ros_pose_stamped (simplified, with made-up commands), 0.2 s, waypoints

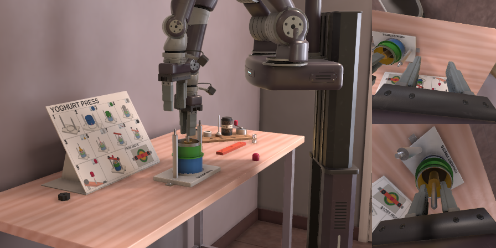R 350 40 155, 0 0 -100, -60 80 0, 28. L 385 247 277, 0 0 -100, 54 84 0, 54. Base. Camera 333 1658 506, 1 -98 -20, -100 -1 0
right_pose: {position: {x: 0.3500, y: 0.0397, z: 0.1554}, orientation: {x: -0.318, y: 0.948, z: 0.002, w: 0.002}}
right_gripper: {position: 0.0279}
left_pose: {position: {x: 0.3855, y: 0.2465, z: 0.2767}, orientation: {x: 0.283, y: 0.959, z: 0.001, w: 0.001}}
left_gripper: {position: 0.0540}
base: {forward: 0.0000, left: 0.0000, turn_left: 0.000}

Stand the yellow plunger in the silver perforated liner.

right_pose: {position: {x: 0.3501, y: 0.0397, z: 0.1556}, orientation: {x: -0.318, y: 0.948, z: 0.002, w: 0.002}}
right_gripper: {position: 0.0315}
left_pose: {position: {x: 0.3853, y: 0.2465, z: 0.2767}, orientation: {x: 0.283, y: 0.959, z: 0.001, w: 0.001}}
base: {forward: -0.0002, left: -0.0001, turn_left: 0.000}
